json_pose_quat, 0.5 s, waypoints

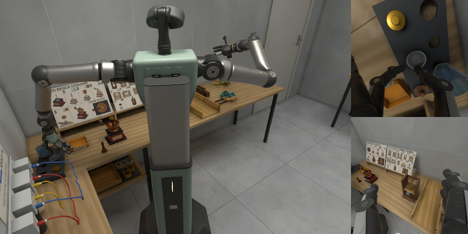R 522 -340 568, 51 79 -34, 85 -52 6, 126, tips 0 -75 145, 23 74 147, 0 74 147, -23 74 147. L 100 736 112, -1 6 -100, 5 100 6, 16, tips 0 18 145, 23 -103 129, 0 -16 147, -23 -103 129. Base. Camera -1010 5 997, 85 -4 -52, -6 -100 -3
{"right": {"position": [0.522, -0.340, 0.568], "rotation": [0.259, -0.707, -0.416, -0.511], "gripper": 0.126, "thumb": [0.000, -0.075, 0.145], "index": [0.023, 0.074, 0.147], "middle": [0.000, 0.074, 0.147], "ring": [-0.023, 0.074, 0.147]}, "left": {"position": [0.100, 0.736, 0.112], "rotation": [0.003, -0.027, -0.999, -0.031], "gripper": 0.016, "thumb": [0.000, 0.018, 0.145], "index": [0.023, -0.103, 0.129], "middle": [0.000, -0.016, 0.147], "ring": [-0.023, -0.103, 0.129]}, "base": [0.000, 0.000, 0.000]}

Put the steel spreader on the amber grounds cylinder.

{"left": {"position": [0.101, 0.733, 0.108], "rotation": [0.003, -0.025, -0.999, -0.033], "gripper": 0.015, "middle": [0.000, -0.015, 0.146]}}
